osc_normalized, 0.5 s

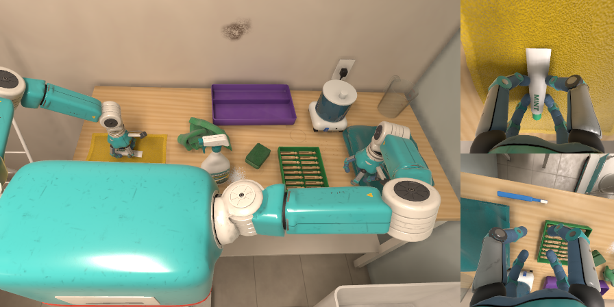R 265 -678 179, 1 0 -100, 56 83 1, 47, tips 0 -30 123, 30 0 123, 0 30 123, -30 0 123. L 429 138 21, 0 0 -100, -68 -74 0, 33, tips 0 25 122, 24 0 122, 0 -22 122, -22 0 122. Base. Camera -214 -200 992, 56 -6 -83, -1 -100 7

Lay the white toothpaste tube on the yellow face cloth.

[-0.191, -0.241, -0.302, 0.006, 0.001, -0.159, 0.24, 0.000, 0.000, 0.000, 0.000, 0.000, 0.000, 0.000, 0.000, 0.000, 0.000, 0.000, 0.000, -0.004, -0.002, -0.001, -0.004, -0.001, 0.000, 0.71, 0.000, 0.000, 0.000, 0.000, 0.000, 0.000, 0.000, 0.000, -0.006, -0.002, 0.000, 0.000, 0.000, 0.000, 0.000]
